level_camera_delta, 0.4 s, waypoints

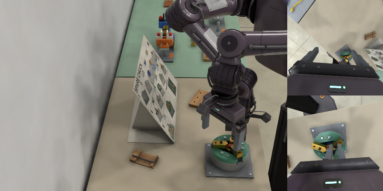R 277 1048 1052, 0 100 0, -16 0 -99, 15. L 175 794 839, 0 100 0, -63 0 78, 110. Base. Camera 1161, -3 61 79, 100 5 0

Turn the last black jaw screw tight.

R499501500500436500485 L500500500500500500500 B500500500
